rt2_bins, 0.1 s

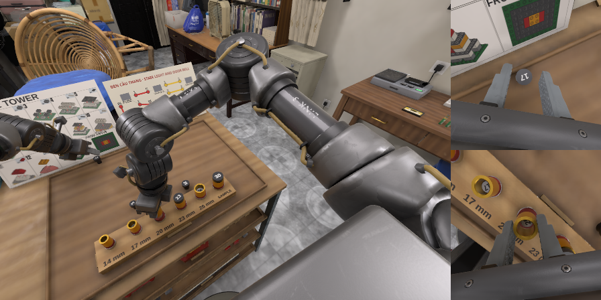R 446 23 93, 10 18 -98, 87 -50 0, 29. L 816 196 75, 47 -27 -84, -50 -87 0, 37. Base. Camera 122 -38 595, 63 -33 -71, -46 -89 0

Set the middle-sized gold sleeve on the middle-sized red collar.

0 128 127 126 128 128 128 255 128 128 125 128 128 128 170 128 128 128
